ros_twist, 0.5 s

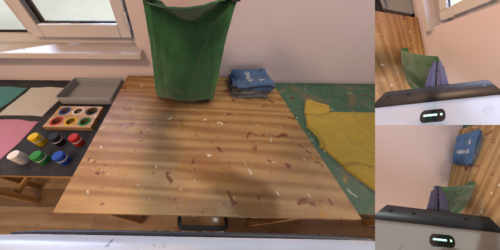R 667 -130 1244, 76 0 -65, -65 1 -76, 3. L 670 121 1246, 76 -1 -65, 65 0 76, 4. Base. Camera 147 1 1303, 63 1 -77, 1 -100 0

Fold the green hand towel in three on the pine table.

right_twist: {linear: {x: -0.117, y: 0.000, z: -0.100}, angular: {x: 0.00, y: 0.27, z: 0.00}}
right_gripper: {position: 0.001}
left_twist: {linear: {x: -0.119, y: 0.001, z: -0.102}, angular: {x: 0.01, y: 0.27, z: 0.00}}
left_gripper: {position: 0.006}
cmd_vel: {linear: {x: 0.000, y: 0.000}, angular: {z: 0.000}}
